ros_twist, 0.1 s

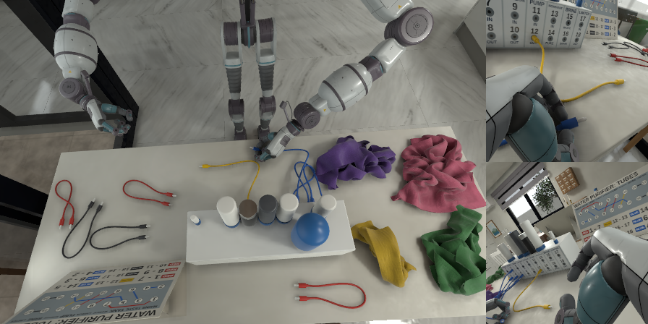R 474 -482 182, 8 90 -43, 99 -1 17, 11, tips 24 36 133, 26 81 135, 9 54 93. L 533 -9 0, -21 -68 -70, -95 30 0, 6, tips 25 -40 133, 26 -77 135, 9 -54 92. Base. Camera 1049 -53 970, -43 -2 -90, 6 100 -5

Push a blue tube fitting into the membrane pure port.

right_twist: {linear: {x: 0.000, y: 0.000, z: 0.000}, angular: {x: 0.00, y: 0.00, z: 0.00}}
right_gripper: {position: 0.011}
right_thumb: {thumb_x: 0.000, thumb_y: 0.000, thumb_z: 0.000}
right_index: {index_x: 0.000, index_y: 0.000, index_z: 0.000}
right_middle: {middle_x: 0.000, middle_y: 0.000, middle_z: 0.000}
left_twist: {linear: {x: 0.000, y: 0.000, z: 0.000}, angular: {x: 0.00, y: 0.00, z: 0.00}}
left_gripper: {position: 0.002}
left_thumb: {thumb_x: -0.003, thumb_y: -0.011, thumb_z: 0.000}
left_index: {index_x: -0.001, index_y: 0.019, index_z: 0.000}
left_middle: {middle_x: 0.000, middle_y: 0.000, middle_z: 0.000}
cmd_vel: {linear: {x: 0.000, y: 0.000}, angular: {z: 0.00}}
